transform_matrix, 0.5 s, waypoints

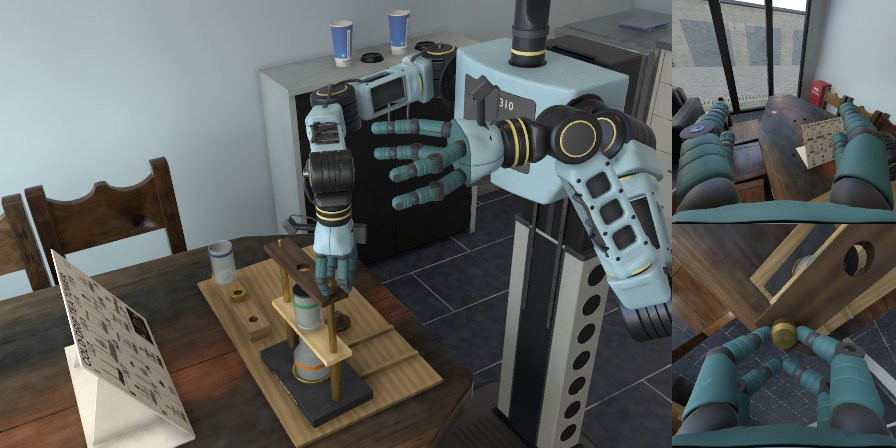R 497 52 317, 0 0 -100, -65 -76 0, 21, tips 18 -18 131, 19 19 131, -19 5 126, -19 -7 127. L 518 271 645, 93 -37 -7, -37 -93 3, 112, tips 19 66 131, 19 -66 131, -19 -66 131, -19 66 131. Base. Camera 900 886 992, -38 -77 -51, -88 47 -6
right matrix: 0.761 -0.648 0.004 0.497 -0.648 -0.761 0.000 0.052 0.004 -0.003 -1.000 0.317; gripper: 0.021; thumb: 0.018 -0.018 0.131; index: 0.019 0.019 0.131; middle: -0.019 0.005 0.126; ring: -0.019 -0.007 0.127
left matrix: 0.074 -0.369 0.926 0.518 -0.002 -0.929 -0.370 0.271 0.997 0.025 -0.070 0.645; gripper: 0.112; thumb: 0.019 0.066 0.131; index: 0.019 -0.066 0.131; middle: -0.019 -0.066 0.131; ring: -0.019 0.066 0.131
base: 0.000 0.000 0.000

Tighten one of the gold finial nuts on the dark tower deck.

right matrix: -0.093 -0.996 -0.002 0.512 -0.996 0.093 -0.002 0.058 0.002 0.002 -1.000 0.317; gripper: 0.006; thumb: 0.018 -0.003 0.126; index: 0.019 -0.002 0.123; middle: -0.019 -0.002 0.123; ring: -0.019 -0.001 0.124
left matrix: 0.074 -0.369 0.926 0.518 -0.004 -0.929 -0.370 0.271 0.997 0.024 -0.070 0.645
